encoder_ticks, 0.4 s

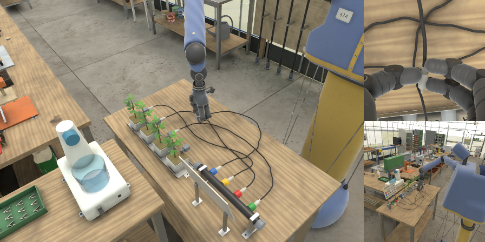R joints 94 53 -118 110 -65 -7 65, 677 -351 948, 2 1 -100, 17 98 1, 4, tips 0 -15 157, 15 10 159, -15 13 160. Torso joints 871. Base. Camera 1276 453 1849, -38 -63 -67, -81 58 -8
3122,2647,704,3299,1308,1971,2791,4,0,-15,157,15,10,159,-15,13,160,871,0,0,2048

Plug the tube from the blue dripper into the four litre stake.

3109,2533,719,3237,1318,1989,2702,0,0,-5,151,15,1,154,-15,3,155,871,0,0,2048
